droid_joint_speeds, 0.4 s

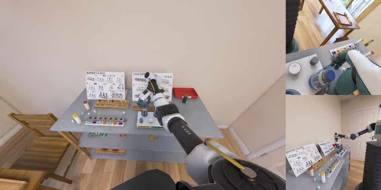R joints 57 12 45 45 -110 -96, 570 -252 158, 0 1 -100, -14 99 1, 49, tips 16 15 124, 24 79 125, 5 78 126, -10 43 56, -22 42 51. Torso joints 461. Base. Head -22 40. Camera 72 -36 723, 71 -29 -65, -38 -93 0

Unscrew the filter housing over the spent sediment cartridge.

[-0.02, 0.00, 0.03, -0.01, 0.01, 0.02, 0.48, 0.002, -0.095, 0.027, 0.005, 0.054, 0.010, 0.001, 0.052, 0.014, 0.000, 0.000, 0.000, 0.000, 0.000, 0.000, 0.000, 0.000, 0.000, 0.000, 0.00, 0.00]
